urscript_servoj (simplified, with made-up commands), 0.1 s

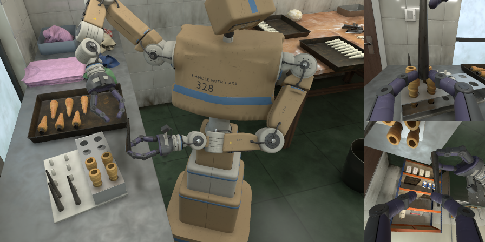R joints 10 132 -12 126 -7 26 16, 397 -317 306, 54 53 -66, -74 67 -6, 24, tips 0 -22 145, 0 18 145. L joints 44 -10 -79 77 10 -13 132, 402 -268 176, 44 -90 2, -90 -44 7, 15, tips 0 14 146, 0 -17 146. Torso joints 494. Base. Camera 1025 70 863, -75 -19 -63, -24 97 0
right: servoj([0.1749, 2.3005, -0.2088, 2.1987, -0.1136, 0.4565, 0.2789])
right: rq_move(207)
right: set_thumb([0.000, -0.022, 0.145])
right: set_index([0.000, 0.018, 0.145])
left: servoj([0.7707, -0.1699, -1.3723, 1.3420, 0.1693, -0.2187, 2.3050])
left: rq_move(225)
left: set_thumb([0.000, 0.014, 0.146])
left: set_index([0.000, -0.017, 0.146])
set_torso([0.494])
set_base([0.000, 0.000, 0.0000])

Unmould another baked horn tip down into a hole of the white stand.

right: servoj([0.0577, 2.3485, -0.0382, 2.1422, -0.2029, 0.5735, 0.3422])
right: rq_move(217)
right: set_thumb([0.000, -0.020, 0.145])
left: servoj([0.7717, -0.1709, -1.3724, 1.3411, 0.1678, -0.2201, 2.3043])
left: rq_move(255)
left: set_thumb([0.000, 0.008, 0.144])
left: set_index([0.000, -0.008, 0.143])
set_base([0.000, 0.000, 0.0003])
